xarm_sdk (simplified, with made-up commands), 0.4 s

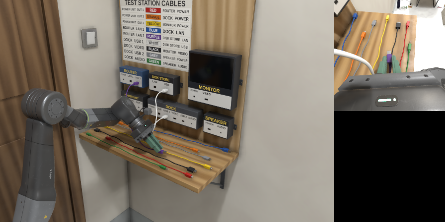R 590 -94 840, 19 -68 -71, -96 -27 0, 14. Base. Camera -201 -777 1426, 72 58 -37, 63 -78 0
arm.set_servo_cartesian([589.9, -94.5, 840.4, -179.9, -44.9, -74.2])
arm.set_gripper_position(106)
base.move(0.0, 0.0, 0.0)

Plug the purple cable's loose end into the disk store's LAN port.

arm.set_servo_cartesian([558.7, -71.6, 858.3, -180.1, -45.0, -57.7])
arm.set_gripper_position(0)
base.move(0.1, 0.0, 0.0)
